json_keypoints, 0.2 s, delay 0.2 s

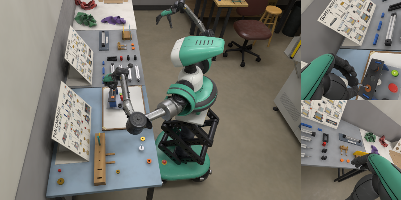R 404 -459 329, 0 1 -100, 100 0 0, 96, tips 15 -12 123, 21 106 124, 4 106 125, -13 107 122, -28 104 102. L 511 184 182, 1 -2 -100, -97 24 -1, 17, tips 14 -30 124, 24 -62 126, 6 -62 126, -10 -43 56, -22 -42 51. Base. Camera -90 1158 1286, 22 -64 -73, -92 -38 6
{"right": {"points": [404.2, -459.6, 449.0, 345.7, -458.9, 329.2, 461.6, -458.8, 328.7], "thumb": [15.0, -12.0, 123.1], "index": [21.1, 105.7, 124.2], "middle": [3.9, 106.3, 125.3], "ring": [-12.5, 106.7, 121.6], "little": [-28.1, 104.4, 102.2]}, "left": {"points": [510.0, 186.7, 302.3, 492.7, 189.0, 182.1, 528.5, 180.0, 182.5], "thumb": [14.4, -30.0, 123.9], "index": [23.9, -62.2, 125.5], "middle": [6.4, -61.8, 125.7], "ring": [-10.5, -43.3, 55.6], "little": [-21.9, -41.6, 50.5]}, "base": [0.0, 0.0, 0.000]}

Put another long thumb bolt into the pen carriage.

{"right": {"points": [404.4, -459.9, 448.8, 345.8, -459.1, 329.0, 461.8, -459.0, 328.5]}, "left": {"points": [509.8, 189.1, 296.1, 499.8, 189.5, 176.0, 521.2, 184.1, 176.2], "thumb": [15.7, -45.9, 119.0], "index": [22.7, -53.5, 123.2], "middle": [6.0, -52.9, 122.2], "ring": [-10.7, -43.7, 55.4], "little": [-21.5, -41.6, 50.5]}, "base": [-0.1, -0.1, -0.001]}
